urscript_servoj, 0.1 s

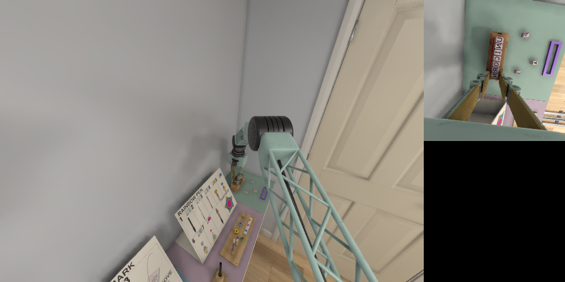R joints -34 65 61 0 55 34, 871 567 95, 0 -1 -100, 0 -100 1, 32. Torso joints 163. Base. Camera 57 260 863, 75 49 -45, 54 -84 0
servoj([-0.5943, 1.1286, 1.0608, -0.0056, 0.9562, 0.5956])
rq_move(209)
set_torso([0.163])
set_base([0.000, 0.000, 0.0000])

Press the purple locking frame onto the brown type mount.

servoj([-0.5933, 1.1154, 1.0608, -0.0055, 0.9690, 0.5944])
